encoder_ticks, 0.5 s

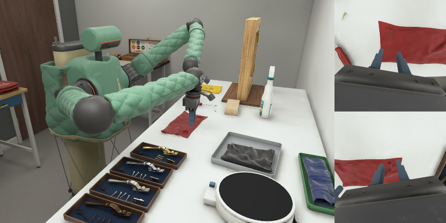R joints 106 39 -93 118 -76 91 -112, 641 -68 70, 0 0 -100, 18 -98 0, 33. L joints 136 42 -124 131 111 -68 66, 566 129 73, 9 -2 -100, -18 -98 0, 36. Torso joints 457. Base. Camera 1004 -1059 558, -41 83 -39, 90 45 0
3253,2488,995,3386,1183,3081,776,33,3600,2525,642,3540,3308,1276,2799,36,457,0,0,2048

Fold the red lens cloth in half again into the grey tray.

3254,2433,993,3358,1183,3071,877,36,3628,2465,660,3606,3264,1325,3003,39,457,0,0,2048
